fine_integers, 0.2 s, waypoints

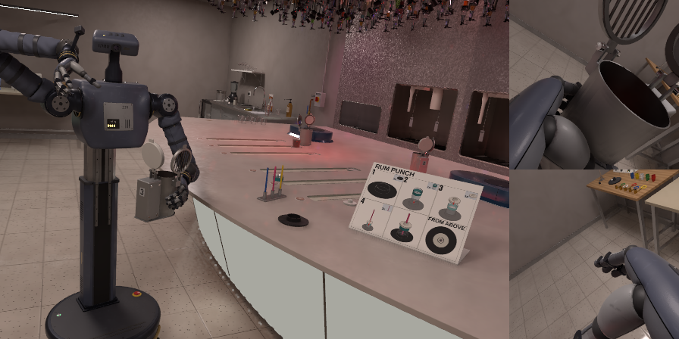R 446 -236 488, 71 43 -56, 48 -87 -7, 96, tips 15 -12 123, 21 106 124, 4 106 125, -13 107 122, -28 104 102. L 534 7 126, 15 -94 -30, -99 -16 0, 79, tips 15 7 123, 20 -86 125, 4 -88 126, -13 -89 122, -28 -87 109. Base. Camera 1797 -626 584, -75 62 -23, 61 78 10
44636,-23626,48759,-24755,-5934,-12837,9600,1494,-1202,12307,2112,10564,12424,394,10632,12533,-1255,10667,12163,-2815,10435,10223,53374,673,12636,15673,-13311,11451,7851,1459,655,12303,1978,-8609,12538,353,-8783,12636,-1344,-8905,12201,-2842,-8673,10933,0,0,0

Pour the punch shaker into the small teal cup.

44658,-23670,48754,-24754,-5927,-12823,9600,1492,-1200,12307,2112,10562,12425,393,10631,12533,-1256,10666,12164,-2816,10434,10224,53379,640,12768,15656,-13300,11470,6402,1259,-2045,12403,2011,-5933,12128,435,-7388,12467,-1144,-8206,12201,-2742,-8173,11033,-3514,-7,47
